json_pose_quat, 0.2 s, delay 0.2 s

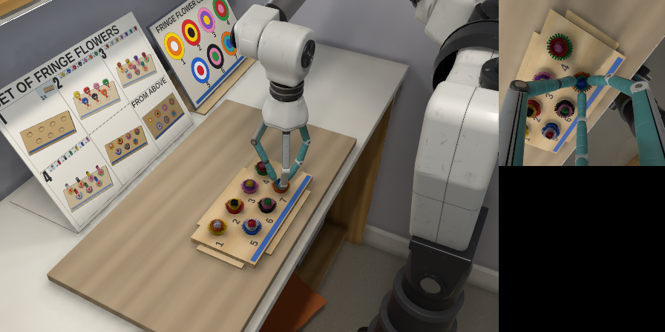R 336 -60 65, 0 0 -100, -100 -5 0, 20, tips 0 -16 200, 14 8 200, -15 8 200. Base. Camera 10 626 756, 38 -65 -66, -86 -51 0
{"arm": {"position": [0.336, -0.060, 0.065], "rotation": [0.000, 0.723, -0.691, 0.000], "gripper": 0.020, "thumb": [0.000, -0.016, 0.200], "index": [0.014, 0.008, 0.200], "middle": [-0.015, 0.008, 0.200]}, "base": [0.000, 0.000, 0.000]}

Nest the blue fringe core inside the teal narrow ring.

{"arm": {"position": [0.341, -0.044, 0.136], "gripper": 0.055, "thumb": [0.000, -0.034, 0.200], "index": [0.030, 0.017, 0.200], "middle": [-0.030, 0.017, 0.200]}}
